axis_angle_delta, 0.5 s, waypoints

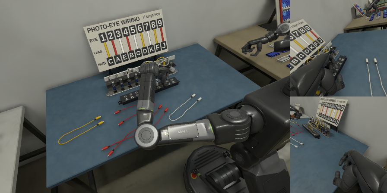R 433 -349 163, -22 42 -88, 89 46 0, 9, tips 17 30 107, 18 64 107, 7 44 74, -10 40 66, -21 39 60. L 453 268 166, -11 -26 -96, -76 64 -9, 9, tips 18 -30 106, 18 -64 108, 7 -43 74, -10 -40 66, -21 -39 60. Base. Camera -118 625 785, 63 -24 -74, -41 -91 -6

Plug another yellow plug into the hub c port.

right position: 0.0 0.0 0.0; gripper: 0.9; thumb: 0.0 -0.1 0.0; index: 0.0 0.0 0.0; middle: 0.0 0.0 0.0; ring: 0.0 0.0 0.0; little: -0.1 0.0 0.0
left position: -2.5 0.3 -0.2; rotation: -0.49 0.80 0.35 14.2; gripper: 1.0; thumb: 0.0 0.0 0.0; index: 0.0 -0.1 0.0; middle: 0.0 0.0 -0.1; ring: 0.0 0.0 -0.1; little: 0.1 0.0 0.0
